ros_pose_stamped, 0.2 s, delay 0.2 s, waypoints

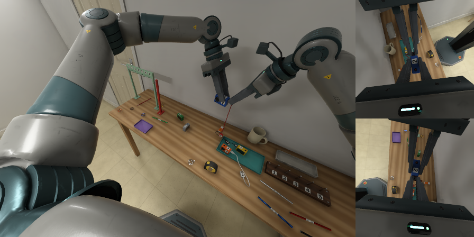R 601 -6 410, 24 46 -86, 94 -33 9, 10. L 613 33 408, -12 -47 -88, -94 34 -6, 25. Base. Head 25 45. Camera 131 35 715, 64 30 -71, 42 -91 0
right_pose: {position: {x: 0.6010, y: -0.0060, z: 0.4105}, orientation: {x: -0.779, y: -0.567, z: -0.239, w: 0.119}}
right_gripper: {position: 0.0099}
left_pose: {position: {x: 0.6132, y: 0.0329, z: 0.4076}, orientation: {x: 0.552, y: -0.796, z: 0.165, w: 0.187}}
left_gripper: {position: 0.0251}
base: {forward: 0.0000, left: 0.0000, turn_left: 0.000}
head: {pan: 0.435, tilt: 0.787}

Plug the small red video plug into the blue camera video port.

right_pose: {position: {x: 0.6039, y: 0.0065, z: 0.4102}, orientation: {x: -0.774, y: -0.566, z: -0.254, w: 0.130}}
right_gripper: {position: 0.0000}
left_pose: {position: {x: 0.6092, y: 0.0257, z: 0.4081}, orientation: {x: 0.548, y: -0.795, z: 0.169, w: 0.196}}
left_gripper: {position: 0.0000}
base: {forward: 0.0000, left: 0.0001, turn_left: -0.001}
